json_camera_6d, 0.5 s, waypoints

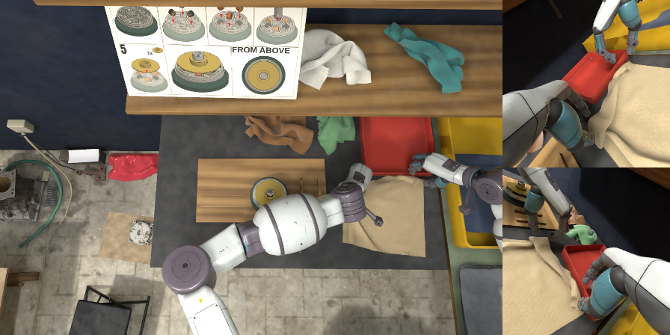R 556 29 1165, 0 26 96, -62 -76 20, 31, tips 21 33 153, 30 86 155, 6 83 154. L 331 60 1181, 0 25 97, -46 86 -22, 32, tips 21 -31 153, 30 -86 155, 5 -81 154. Base. Camera 1209, 0 -26 -97
{"right": {"position": [0.556, 0.029, 1.165], "rotation": [-0.783, 0.599, -0.165, -0.622, -0.756, 0.204], "gripper": 0.031, "thumb": [0.021, 0.033, 0.153], "index": [0.030, 0.086, 0.155], "middle": [0.006, 0.083, 0.154]}, "left": {"position": [0.331, 0.060, 1.181], "rotation": [0.885, 0.449, -0.119, -0.465, 0.857, -0.222], "gripper": 0.032, "thumb": [0.021, -0.031, 0.153], "index": [0.030, -0.086, 0.155], "middle": [0.005, -0.081, 0.154]}, "base": [0.000, 0.000, 0.000]}

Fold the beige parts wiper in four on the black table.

{"right": {"position": [0.554, 0.055, 1.140], "rotation": [-0.835, 0.531, -0.148, -0.551, -0.806, 0.217], "gripper": 0.038, "thumb": [0.021, 0.029, 0.153], "index": [0.030, 0.087, 0.155], "middle": [0.006, 0.087, 0.155]}, "left": {"position": [0.328, 0.071, 1.154], "rotation": [0.920, 0.378, -0.101, -0.391, 0.891, -0.231], "gripper": 0.038, "thumb": [0.021, -0.029, 0.153], "index": [0.029, -0.088, 0.155], "middle": [0.005, -0.087, 0.154]}, "base": [0.000, 0.000, 0.000]}
